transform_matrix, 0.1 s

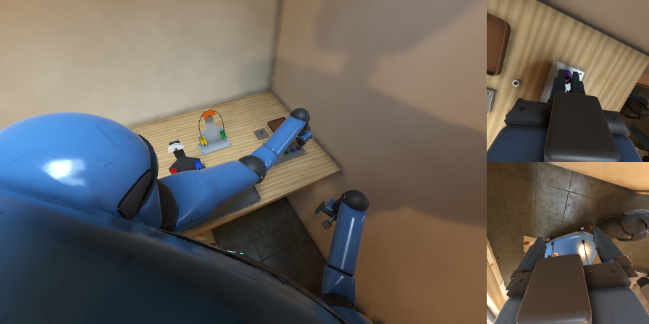R 490 -148 772, 5 1 -100, -17 -99 -2, 94. L 759 107 862, 36 -15 -92, -37 -93 0, 15. Camera 91 38 1545, 49 30 -82, 53 -85 0
right matrix: 0.984 -0.170 0.054 0.490 -0.171 -0.985 0.006 -0.148 0.052 -0.016 -0.999 0.772; gripper: 0.094
left matrix: 0.854 -0.374 0.362 0.759 -0.343 -0.927 -0.150 0.107 0.392 0.004 -0.920 0.862; gripper: 0.015

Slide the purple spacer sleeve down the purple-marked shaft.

left matrix: 0.855 -0.374 0.361 0.760 -0.343 -0.927 -0.149 0.107 0.390 0.004 -0.921 0.856; gripper: 0.000
